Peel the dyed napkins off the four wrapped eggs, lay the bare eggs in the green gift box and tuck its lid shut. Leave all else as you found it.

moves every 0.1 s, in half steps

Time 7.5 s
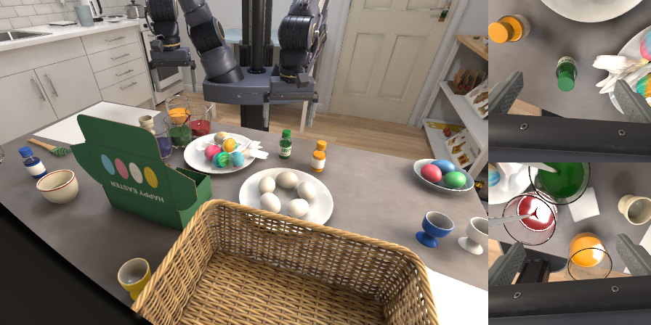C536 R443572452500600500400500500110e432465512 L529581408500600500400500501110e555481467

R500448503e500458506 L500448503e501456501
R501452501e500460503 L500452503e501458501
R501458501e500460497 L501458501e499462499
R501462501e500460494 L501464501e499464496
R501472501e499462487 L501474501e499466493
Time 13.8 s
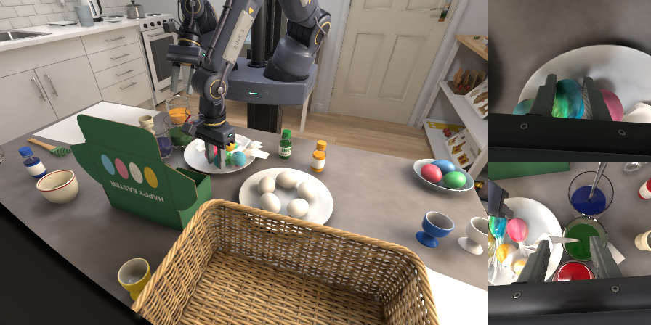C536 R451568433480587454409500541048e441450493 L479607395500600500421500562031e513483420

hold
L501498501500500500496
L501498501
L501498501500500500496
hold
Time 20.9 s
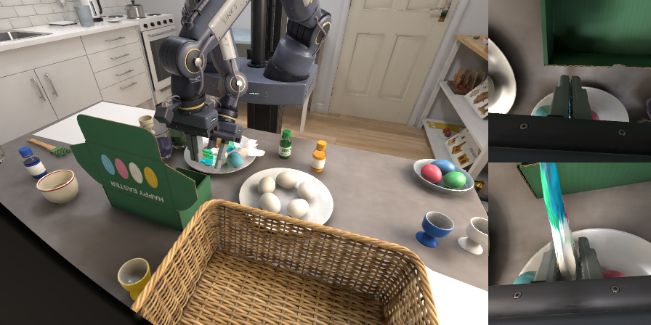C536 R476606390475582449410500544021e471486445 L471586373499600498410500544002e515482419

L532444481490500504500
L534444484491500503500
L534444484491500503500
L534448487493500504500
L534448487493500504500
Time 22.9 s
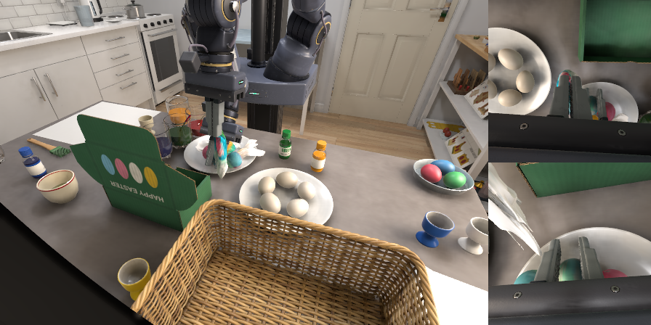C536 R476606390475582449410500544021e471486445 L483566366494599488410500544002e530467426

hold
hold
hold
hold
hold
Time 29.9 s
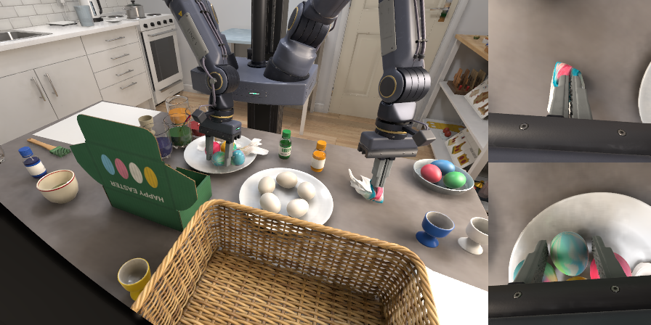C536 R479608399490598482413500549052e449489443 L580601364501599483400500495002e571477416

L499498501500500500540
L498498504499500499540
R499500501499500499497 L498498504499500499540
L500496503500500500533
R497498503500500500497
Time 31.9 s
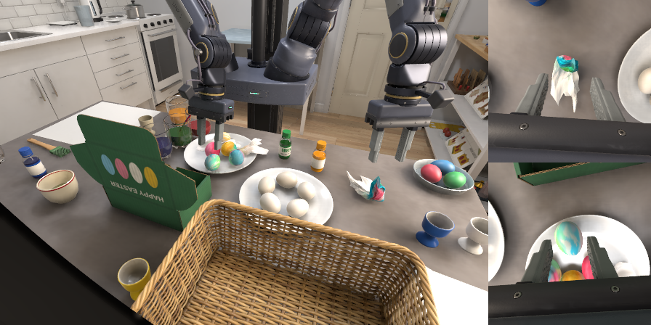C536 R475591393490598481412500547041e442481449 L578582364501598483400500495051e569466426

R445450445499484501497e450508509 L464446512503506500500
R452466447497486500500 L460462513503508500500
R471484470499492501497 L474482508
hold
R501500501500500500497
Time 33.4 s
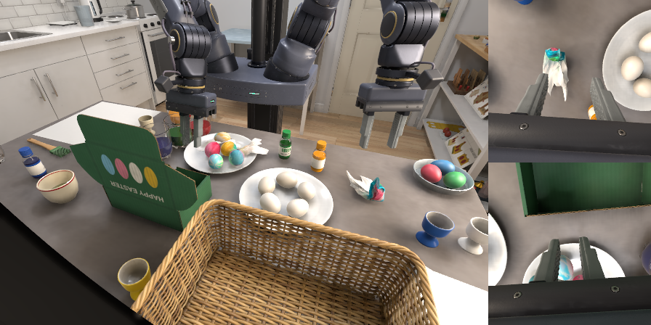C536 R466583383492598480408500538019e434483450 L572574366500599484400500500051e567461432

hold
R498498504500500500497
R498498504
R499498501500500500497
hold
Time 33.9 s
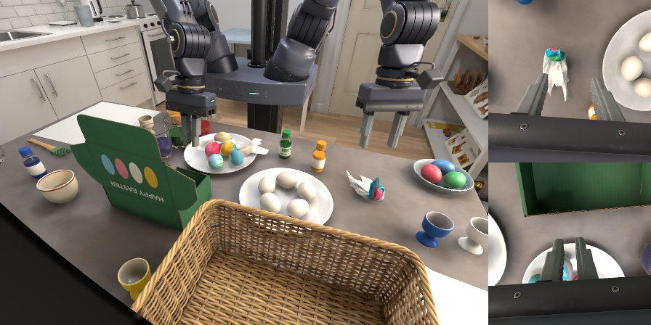C536 R465583383492598480408500538013e434483450 L572574366500599484400500500051e567461432

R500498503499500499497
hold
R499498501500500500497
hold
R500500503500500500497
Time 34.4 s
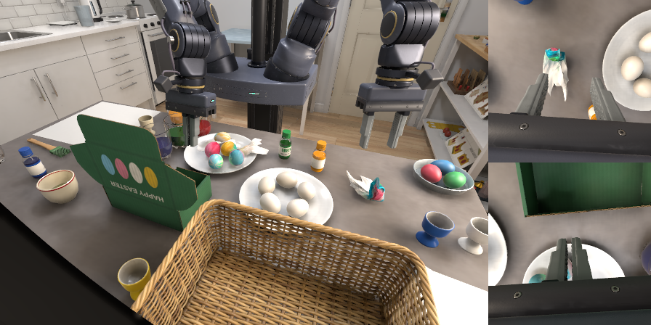C536 R465583383492598480408500538000e434483450 L572574366500599484400500500051e567461432

R504502510500498500540 L481498509500504500497
R516510526500492500540 L444498520504510499500
R526516536499486501540 L414496529507514499500
R527516537497486500540 L407496533507516499500
R530516540500482500540 L406496532507516499500
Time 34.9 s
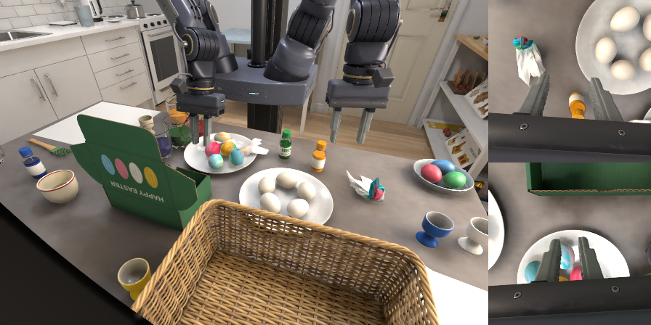C536 R471587390494597479404500529028e436481451 L554573372500599489401501511048e561459433

R530518540500472500535 L404498533507516499500
R529518539500466500500 L407498533507518499500
R529518539500464500500 L407498533507518502500
R523514533499470499500 L426496527506512500500
R514508520499484499500 L460498516503506500500
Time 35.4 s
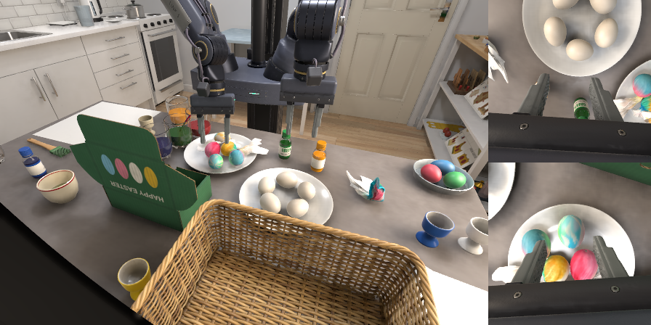C536 R478591399500597477400500502056e436480451 L532573379499600494403501524048e552458433

R503500506500496500500
hold
hold
hold
hold
R496532498503502500497e496528482
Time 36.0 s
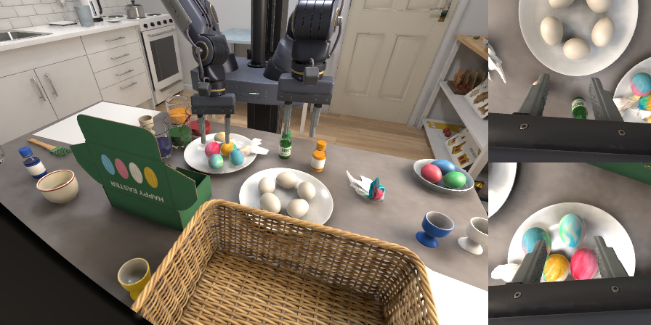C536 R479592399500597478400500500056e436480451 L531573379499600495403500524048e552458433

R494562494506504500500
R493562493506502500500
R499544493
R499538496
R500532497500500500496
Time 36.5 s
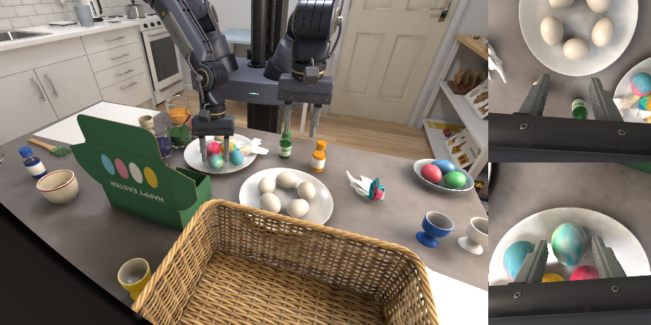C536 R478607397500598481400500502048e438491444 L531573379499600495403500524048e552458433

R500518497
R500504500499500499496
hold
R497498503499500501496
R499498501
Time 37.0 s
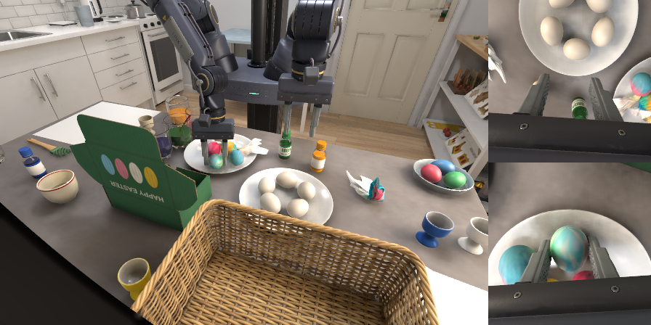C536 R477608397499598481400500502043e439492443 L531573379499600495403500524048e552458433

R501498501500500500496
hold
R499498501500500500496 L499498501
hold
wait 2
R500472503
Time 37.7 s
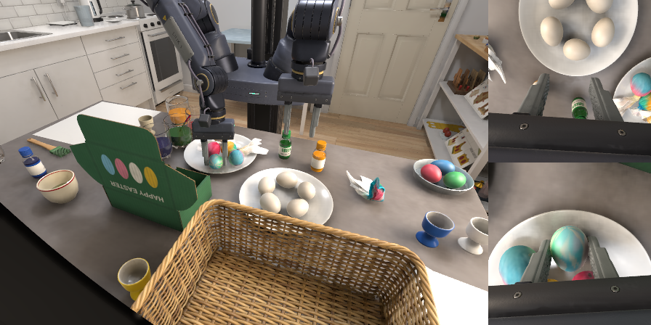C536 R478608396500598481400500502042e439492443 L531573379499600495403500524048e552458433

R499442501500502500500
R492416494500506500500
R481408485500512500500e471460533
R458418465497532500500e475472526
R440438443496548501500
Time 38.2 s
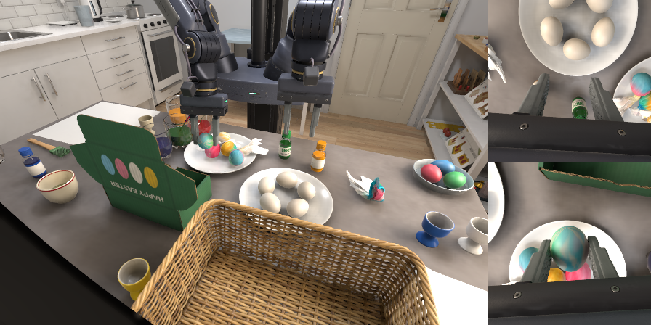C536 R471587391496598480402500519042e434482450 L531573379499600495403500524048e552458433

R441462424496544501500
R454482408496530501500
R467504402497516500500
R477522403
R481550413
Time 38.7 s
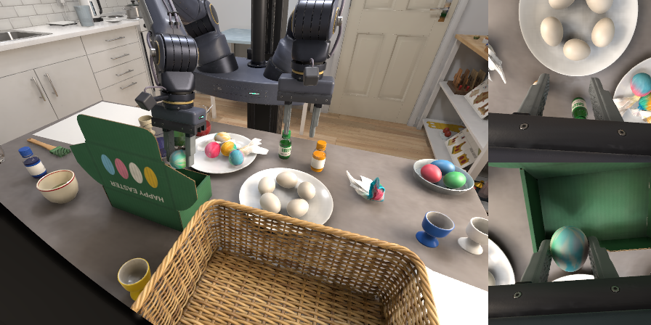C536 R461587365492598480408500539042e436493443 L531573379499600495403500524048e552458433

R483572427
R483586439
R484586452
R489572469
R495548486497498503510
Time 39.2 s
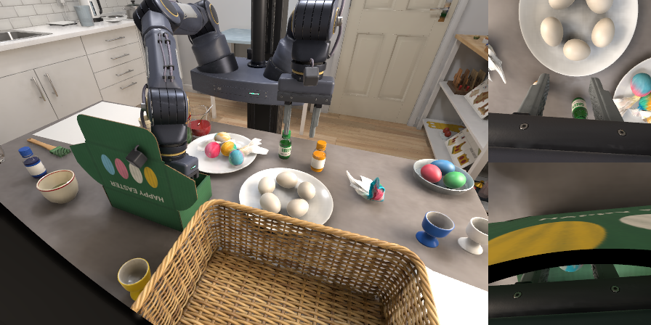C536 R457607351492598480408500538042e443519434 L531573379499600495403500524048e552458433

R497524497499498501509
L500498503
R500500503
hold
hold
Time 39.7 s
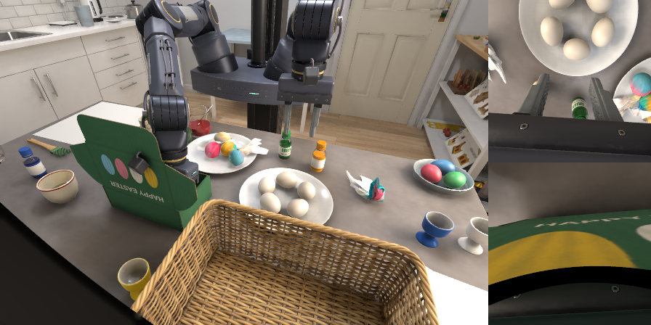C536 R457610351492597479407500538051e444522434 L531573379499600495403500524048e552458433

R500494503
R503468511e486480502
R507438521
R510418537
R513410551
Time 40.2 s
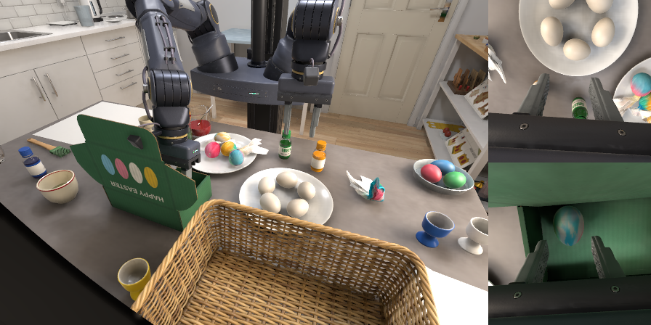C536 R459596357492597479407500538051e440510436 L531573379499600495403500524048e552458433

R514406558
R514410561500500500500 L496498504
R498432571499500501500 L477504511503500500500
R481452582494500503500 L457508519506500497500
R470464587491500503500e463426563 L446510524506500497500
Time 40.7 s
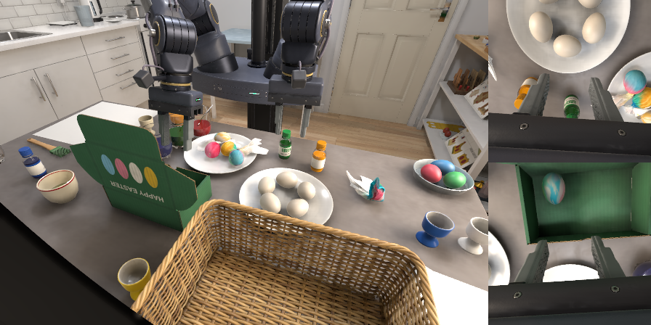C536 R459578373490597476407500538051e433485449 L526574381499600497403500525048e549459432

R470464587491500503497e466434566 L447512526504498499500
R471464586494500503500 L450514526
R473466587494500503500 L451516524501496501500
R481472590493502504500 L451516524501494501500
R491478595490504504500 L451516527500494500500
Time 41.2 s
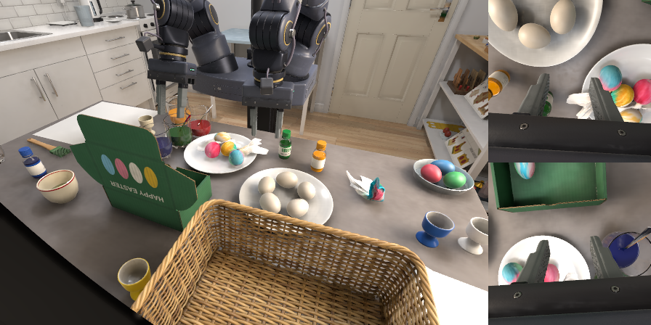C536 R451569400487594467408500538048e427466469 L511579388500600500402500521048e540461431

R505488592489504505500 L451518527500496500500
R513496592490504507500 L453518526500496500500
R518500594490506507500e522468543 L453518526500494500500
R519500595489506505500 L453518526500494500500
R520502594489506505500 L453518526500494500500
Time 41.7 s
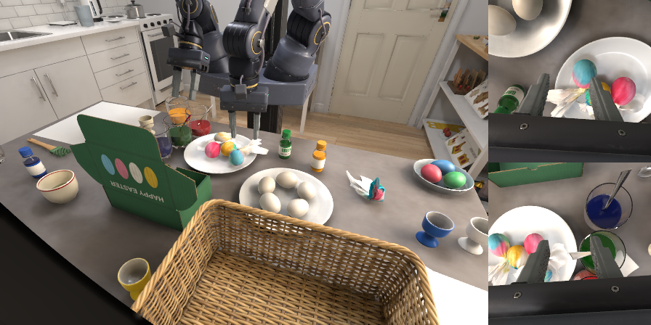C536 R455568425480589458409500542048e433455484 L498584395501600500401501516048e529463432

R518502588490506504500 L456518526
R509500553494504503500 L473510515499498501500
hold
R501500501500500500500
hold
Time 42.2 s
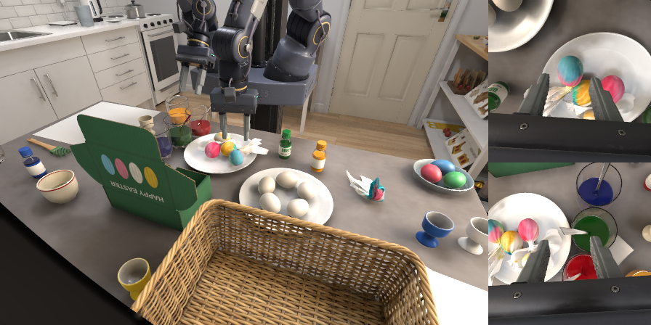C536 R457569434478586455410500544048e436453488 L493586397500600499401500514048e523465432

hold
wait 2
R504498502
L503500503
hold
R501500501
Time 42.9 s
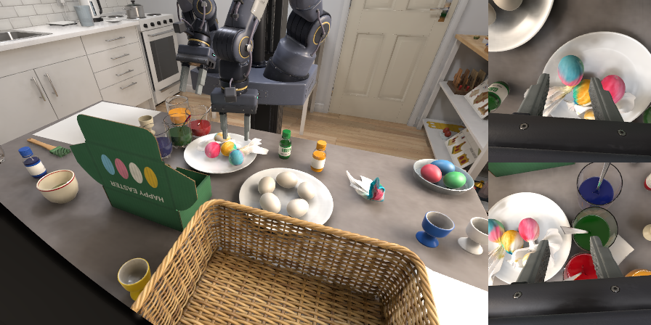C536 R457568434478587455410500544048e436453488 L493587397500600499401500514048e524465432

hold
hold
L500532500500496500500
L497566497500494500500
L497572497500496500500
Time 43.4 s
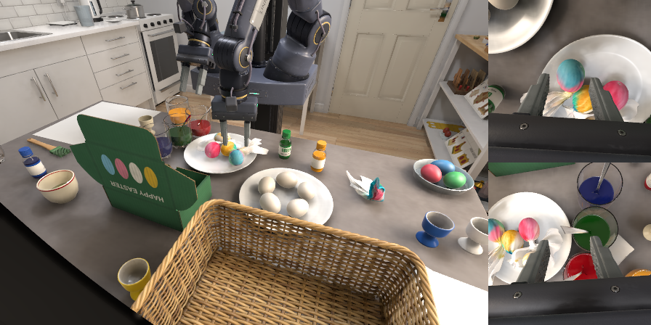C536 R457569434478586455410500544048e436453488 L493594397500600500401500512048e520469429

L500560500
L501550501500498500500
L501542501500498500496
L500526500
hold
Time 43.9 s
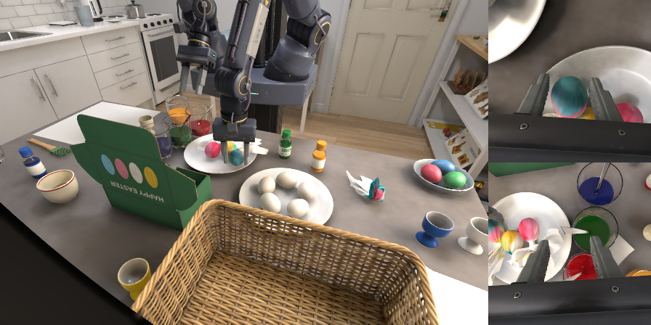C536 R457569434478587455410500544048e436453488 L493606397501600500401501511048e514478423

hold
L501498504500500500496
hold
L501498501500500500496
hold
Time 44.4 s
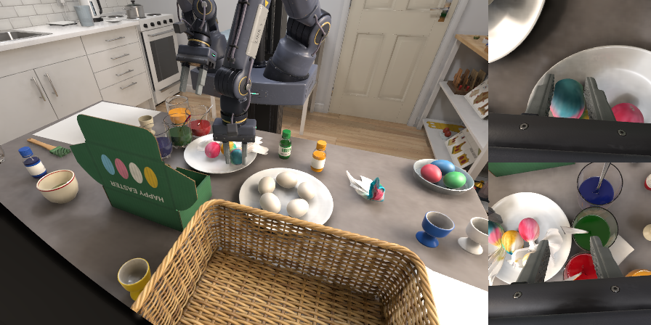C536 R457569434478587455410500544048e436453488 L493607397501600500401501511036e514478423

L500498500499500501496
hold
L501498501500500500496
hold
L501500501500500500496
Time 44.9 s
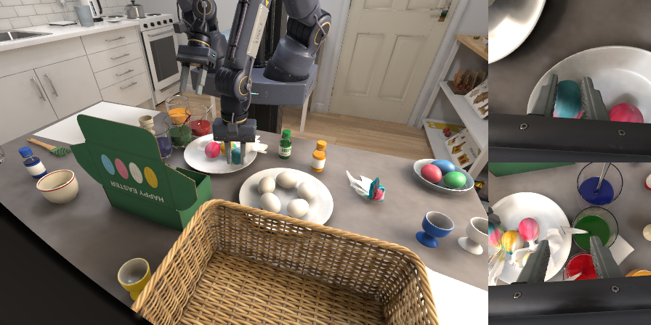C536 R457569434478587455410500544048e436453488 L493607397500600500401500510028e515478423

hold
L500498503500500500496
hold
L501498501500500500496
hold
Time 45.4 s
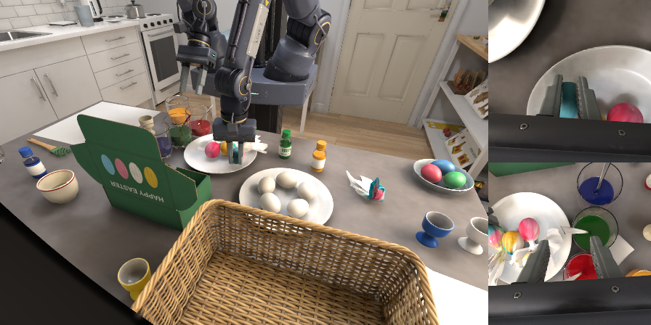C536 R457569434478587455410500544048e436453488 L493607397500600500401500510017e515478423

L501500501500500500496
hold
L500498500500500500497
L500498500
L501498501500500500497
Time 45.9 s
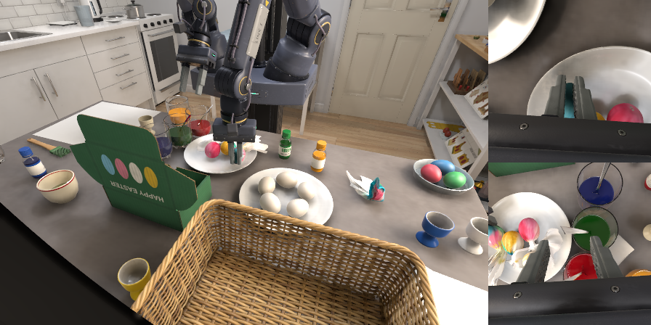C536 R457569434478587455410500544048e436453488 L493607396500600500401500511009e515478423

hold
L500500503500500500497
hold
hold
L501498501499500501506
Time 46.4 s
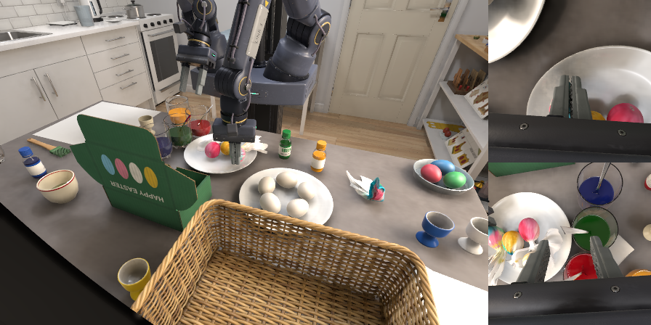C536 R457569434478587455410500544048e436453488 L492607397500600500401500510002e515478423

hold
hold
hold
hold
hold
R537508484499502501500 L489496503510518496504
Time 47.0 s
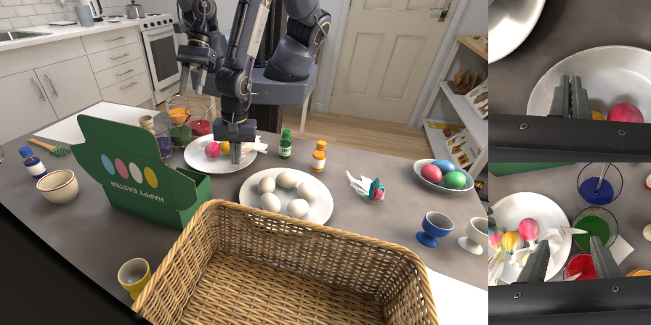C536 R458569434478586455410500544048e436453488 L492607397500600501401500512002e515478423

R574518465496504501500 L476494504519536493500
R590524458494504503500 L473494504523542492500
R587522461494506503500 L473494504523542492500
R587522461494504503500 L473492501526536492500
R584522461494504503500 L478490494527526491500
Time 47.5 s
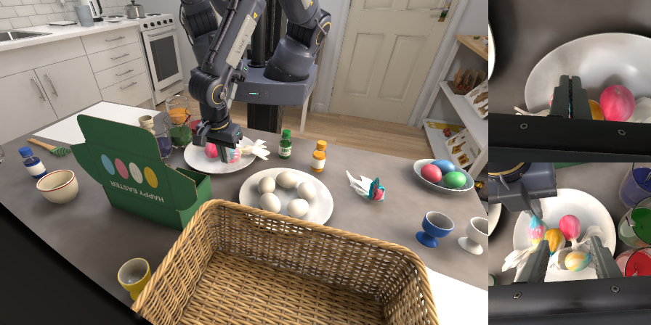C536 R479575423474584452412500548048e454461467 L485605397511598519411501545002e515485417

R584522461494504503500 L481492485529512487500
R577526459496504501500 L483492480529504484500
R534544448497502500500 L490494487520500489500
R482560437 L499498499507500496500
R459570434 L498498504
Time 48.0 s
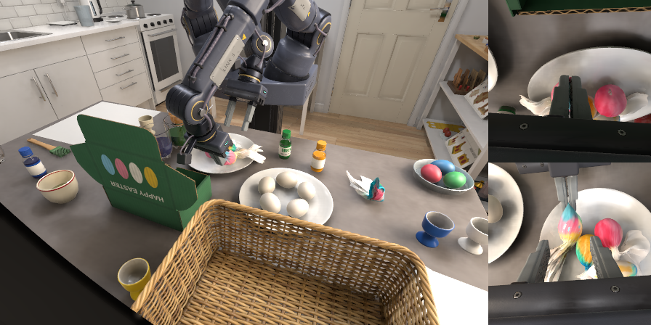C536 R491587407471582451414500551048e467473454 L482604393521591537414500550002e511498412

R458570438
R464564448
R471552458
R477550464
R477548467499500501494
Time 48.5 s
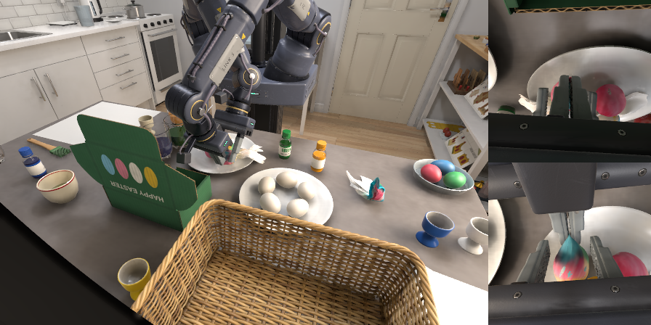C536 R483604394471582451414500550048e466487444 L482604393521591537414500550002e511497412

R488528481
hold
hold
hold
hold
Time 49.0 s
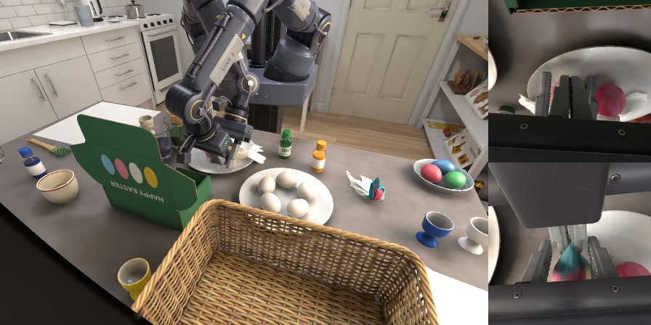C536 R482606392471582450414500550042e466490442 L482604393521591537414500550002e511497412

R499500501500500500494
hold
R500498503500500500494
R500498503
R500498503499500499497
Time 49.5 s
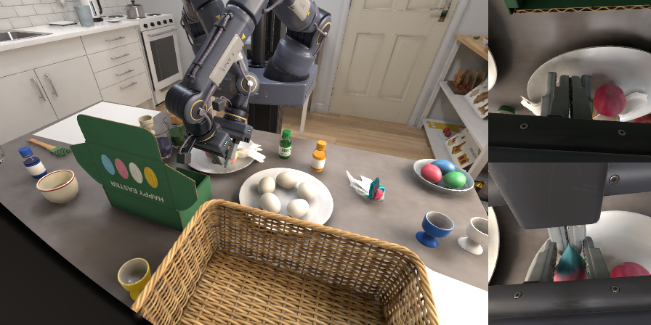C536 R481607392471582450414500550028e466490442 L482604393521591537414500550002e511497412

hold
R500498503500500500500
hold
hold
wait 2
L496494496499500501500
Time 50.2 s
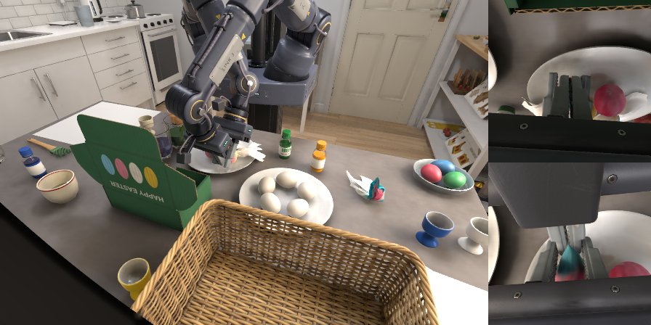C536 R481606393471582450414500550028e466490442 L482604393521591537414500550002e511497412

L493488490496500501500
L492486486494500503500
R501500501 L490486487
L492486486497500503500
R501502504501500499497 L490484484494500503500
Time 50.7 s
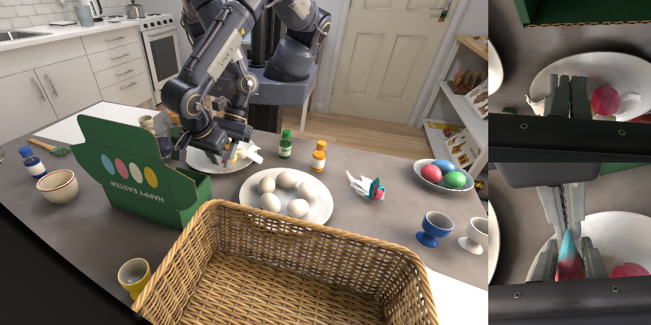C536 R481606392471582450414500550028e466490442 L480601390520592534414500550002e511496412

L490484484489500505500
R500498503500500500494 L488482484486500508500
L489482483484500510500
L489482480484500510500
R500500503 L484476474478500512500
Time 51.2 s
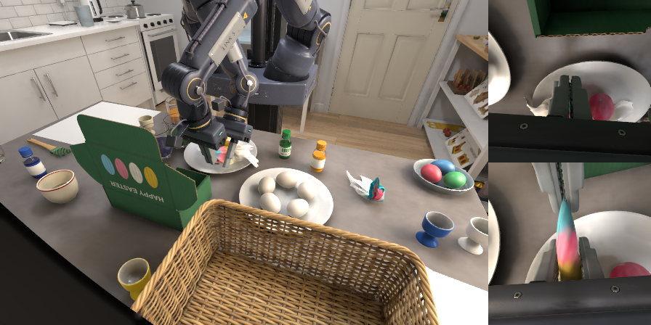C536 R481606392471582450414500550022e466490442 L477597385513597522413500550002e513490415

L481470468473500515500
L485462464471500516500
L491458464471500516500
L506454472480500511500
L522448476487500507500
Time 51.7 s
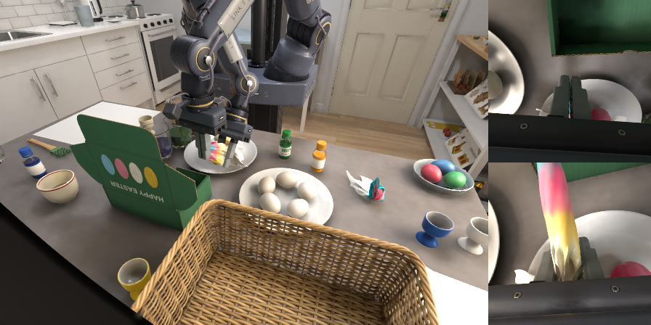C536 R481607392471582450414500550022e466490442 L474587376499600499413500550002e518479420

L530446479491500505500
L533446482493500504500
L533448482493500504500
L533448482493500504500
L532446484493500504500
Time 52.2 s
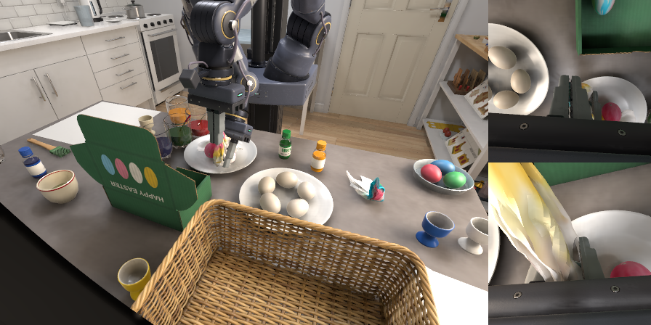C536 R482607392471582451414500550022e466490442 L484572369494599490413500550002e528469424

L529452487494500503500
L520470492496502501500
hold
L500498503
hold
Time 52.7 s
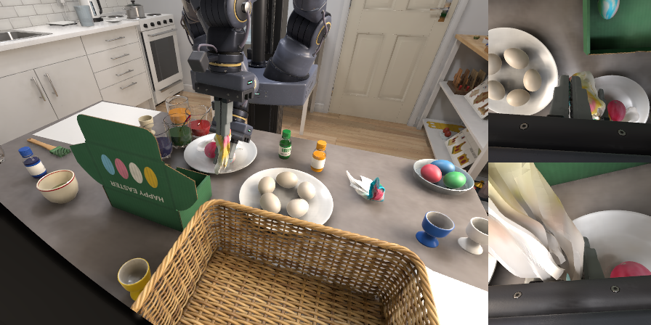C536 R481607392471582451414500550022e466490442 L488566368493599488414500551002e533466426

hold
hold
hold
R499498501 L497500503
hold
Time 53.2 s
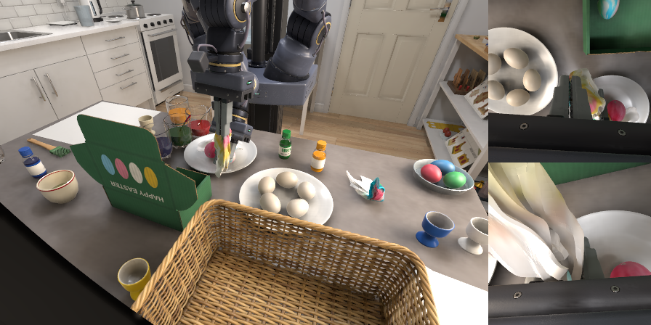C536 R481607392471582450414500550022e466490442 L487567368493599488414500551002e533466426

hold
hold
R500498503
L500498503
hold
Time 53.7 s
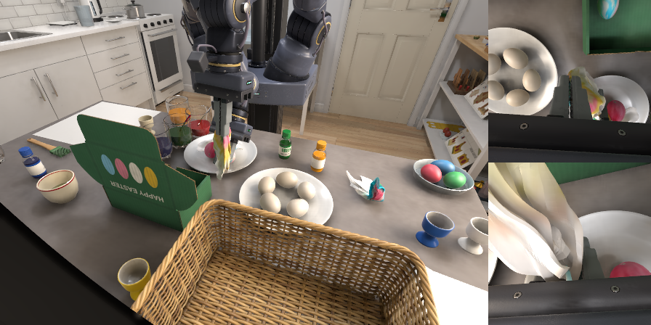C536 R481606392471582450414500550022e466490442 L487567368493599488414500551002e533466426

hold
hold
hold
hold
hold
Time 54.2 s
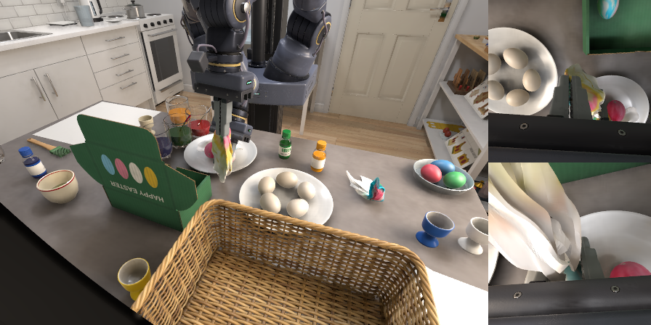C536 R481606392471582450414500550022e466490442 L487567368493599488414500551002e533466426

hold
R499494501501500499505 L537474507497484500500
R499490501503500497509 L575452512496468501500
R501488504503500497500 L592446515496462501500
R500488503504500499514 L593456513497464500500
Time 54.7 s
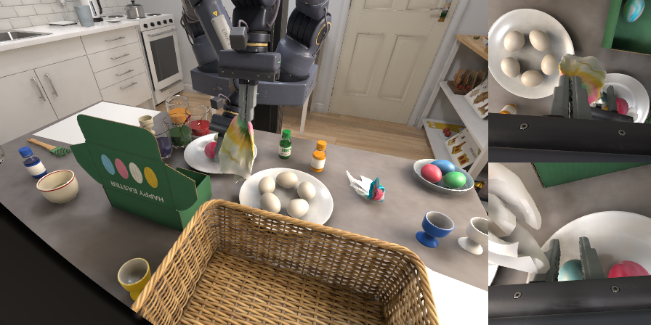C536 R482605393472583452414500550030e464489443 L503558370495599484405500530002e541459434

R499488501504500499500 L595470509499472501500
R500488500504500496505 L602484508500478500500
R501490501504500496500 L602494508500482500500
R499488501504500499503 L604498508500484500500
R498488504506500497500 L603500507501484499500
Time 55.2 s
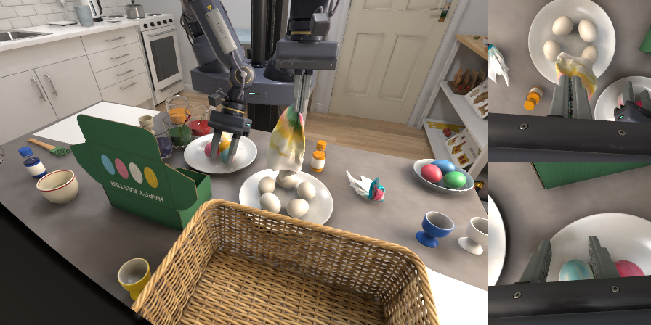C536 R482602393474586456414500550044e461487444 L531555372498598483401499511002e555454442

R501488507506502494504 L603500507500484497500
R503488509506504494500 L600502507499484499500
R503488509507504496504 L600504507500484500500
R501488507506504497500 L600514507500486500500
R501488507506502497504 L595526506500488500500
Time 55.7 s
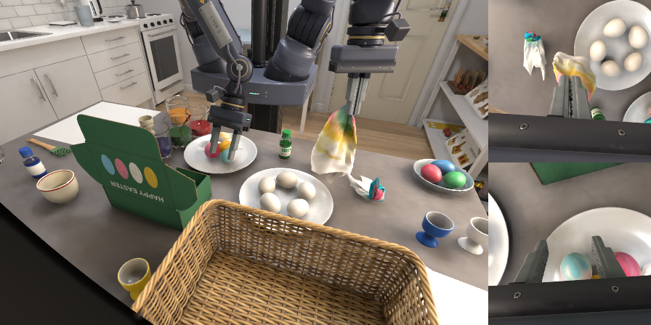C536 R482599394476589462415500553052e457485445 L556557373500598483400500498002e565453445

R503488506506502494500 L589540506
R503488509506504494500 L583552506
R505488514509508495500 L576562502
R508486520510510493500 L568568499
R509488521512512492500 L541574491499500499500
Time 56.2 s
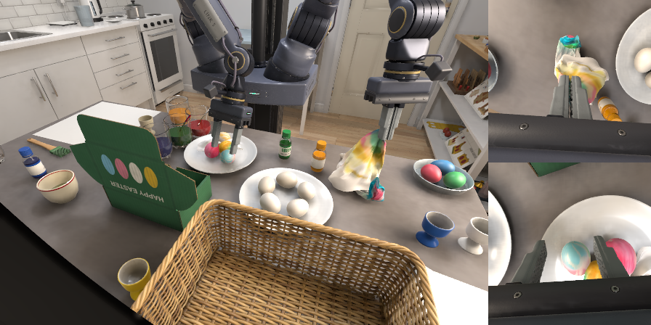C536 R484596397480593471419501558056e453483446 L580575372500599483400500495002e570459437

R511488523512512492500 L513576485
R509488521512512492500 L498578480
R509488521510510490500 L491578479
R511488523510512490500 L489580480
R509488521510512493500 L491572481
